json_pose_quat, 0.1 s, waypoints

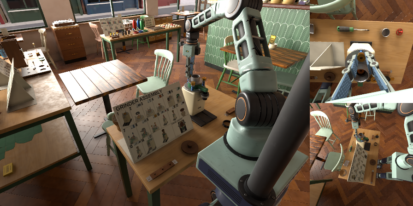R 568 -260 267, 0 -1 -100, 29 -96 1, 24. Base. Camera -136 486 734, 68 -46 -57, -58 -82 -3
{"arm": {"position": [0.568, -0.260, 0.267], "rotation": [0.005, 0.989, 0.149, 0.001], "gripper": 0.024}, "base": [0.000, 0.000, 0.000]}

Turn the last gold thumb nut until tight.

{"arm": {"position": [0.568, -0.259, 0.268], "rotation": [0.004, 0.978, -0.208, 0.000], "gripper": 0.013}, "base": [0.000, -0.001, 0.001]}
